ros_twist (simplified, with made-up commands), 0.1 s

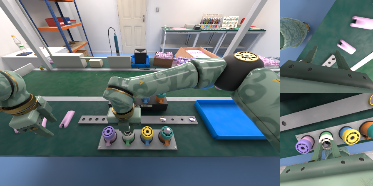R 418 52 79, -1 0 -100, 0 -100 0, 27. L 418 358 104, 0 0 -100, 91 42 0, 60. Base. Head 0 42. Camera 232 0 455, 74 0 -67, 0 -100 0

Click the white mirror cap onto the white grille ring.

right_twist: {linear: {x: 0.000, y: 0.000, z: 0.000}, angular: {x: 0.00, y: 0.00, z: 0.00}}
right_gripper: {position: 0.041}
left_twist: {linear: {x: 0.000, y: 0.000, z: 0.000}, angular: {x: 0.00, y: 0.00, z: 0.00}}
left_gripper: {position: 0.060}
cmd_vel: {linear: {x: 0.000, y: 0.000}, angular: {z: 0.00}}
head: {pan: 0.00, tilt: 0.00}
